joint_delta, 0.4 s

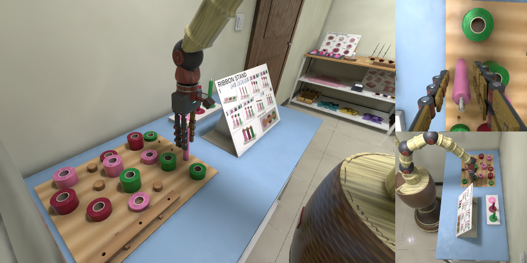R joints 1 20 38 86 0 36 0, 599 -7 875, -1 0 -100, 2 100 0, 39. Torso joints 244. Base. Camera 288 416 1262, 44 -70 -55, -83 -56 5

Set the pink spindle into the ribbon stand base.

R500501501500500499500472 B500500500
